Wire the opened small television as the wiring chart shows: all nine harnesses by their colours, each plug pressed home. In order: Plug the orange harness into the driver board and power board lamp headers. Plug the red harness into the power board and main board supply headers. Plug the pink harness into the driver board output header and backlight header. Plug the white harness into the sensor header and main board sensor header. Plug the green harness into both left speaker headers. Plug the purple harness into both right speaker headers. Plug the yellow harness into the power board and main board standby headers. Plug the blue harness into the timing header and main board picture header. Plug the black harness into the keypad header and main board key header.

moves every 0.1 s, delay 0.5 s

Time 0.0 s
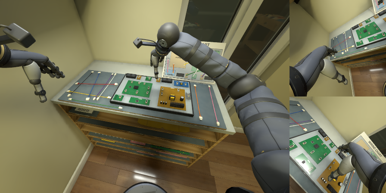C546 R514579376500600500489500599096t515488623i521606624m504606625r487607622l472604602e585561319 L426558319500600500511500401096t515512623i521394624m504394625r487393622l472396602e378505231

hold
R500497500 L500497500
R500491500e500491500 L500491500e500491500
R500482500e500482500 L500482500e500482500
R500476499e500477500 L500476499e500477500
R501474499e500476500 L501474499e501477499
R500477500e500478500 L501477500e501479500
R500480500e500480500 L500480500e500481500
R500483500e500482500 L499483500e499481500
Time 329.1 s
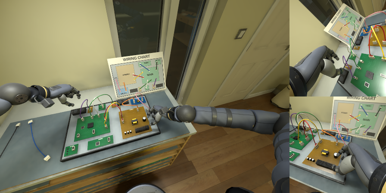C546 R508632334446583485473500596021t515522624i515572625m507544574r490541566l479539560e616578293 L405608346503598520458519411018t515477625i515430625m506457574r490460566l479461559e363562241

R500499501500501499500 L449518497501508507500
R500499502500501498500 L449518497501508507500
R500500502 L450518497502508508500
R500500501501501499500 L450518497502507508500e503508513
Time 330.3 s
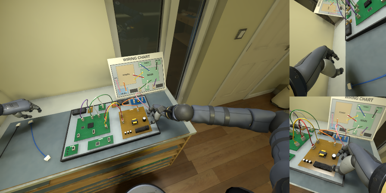C546 R508632336450586488478500597021t515522624i515572625m507544574r490541566l479539560e615578295 L338631342482593530427508432018t515477625i515430625m506457574r490460566l479461559e367571250

R503501505499496506500 L497512497513501512500
R502501506499496506500 L498512497513501512500
R502501506499497505500 L498511498512501511500
R502500504499498504500 L498509498511500509500
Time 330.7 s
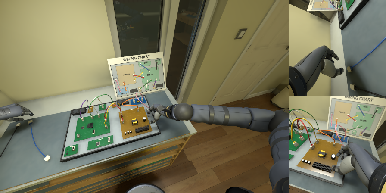C546 R508632337451587488478501597021t515522624i515572625m507544574r490541566l479539560e614578295 L324638341471587540422503437018t515477625i515430625m506457574r490460566l479461559e369576252

R501500502 L499507498508500506500
L499504498504500504500e503511494
L499501500502500502500
hold
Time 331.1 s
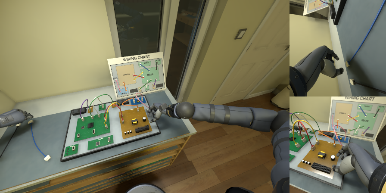C546 R509632339445582484473500596021t515522624i515572625m507544574r490541566l479539560e616577294 L322643341457571555421500439018t515477625i515430625m506457574r490460566l479461559e368580243

hold
hold
hold
L502507502
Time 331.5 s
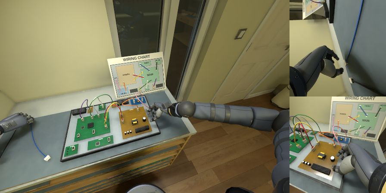C546 R509632340444581483472500596021t515522624i515572625m507544574r490541566l479539560e616577294 L322645340452562562421500439018t515477625i515430625m506457574r490460566l479461559e369585240

L502514503
L501516503500499500500e508516508
L500513501t500495500i500504500
L501509499t500494500i500505500
L500503499t500494500i500505500
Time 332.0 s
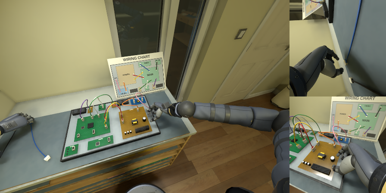C546 R509632340444581483472500596021t515522624i515572625m507544574r490541566l479539560e616577294 L321645341452562562421500439018t515477625i515430625m506457574r490460566l479461559e369586240

Lt501494500i500506500
Lt501494500i501507500
Lt501493499i501508499
L499503500t501493499i501509499
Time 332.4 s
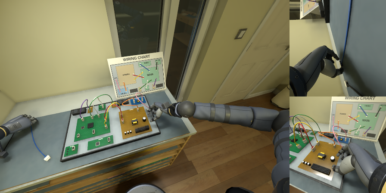C546 R509632340444581483472500596021t515522624i515572625m507544574r490541566l479539560e616577294 L322651341451561562421500438014t514474625i515432626m506457574r490460566l479461559e372590243

Lt501494498i501509498
Lt502488496i503515495m500500498r500500498l500500498
L500501501499499499500t503482493i504522492m500500497r500500497l501500497e502503499
L501499502t503481494i504523492m500500497r500500497
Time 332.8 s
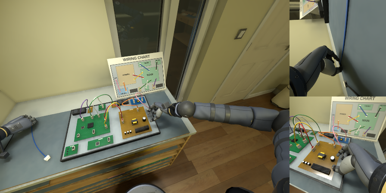C546 R509632340443581483472500596021t515522624i515572625m507544574r490541566l479539560e616577294 L322651342451561562421500438009t514469625i515434626m506457574r490460566l479461559e372591243

L503494503498497499500m500500497r500500497l501499497
L504488506497495499500t502483495i503519494m500500497r500500497
L507481510497494498500t501488496i502513496m500500497r500500497l500500498
L510477512496492497500t501490497i501510497m500500497r500500497l500500498
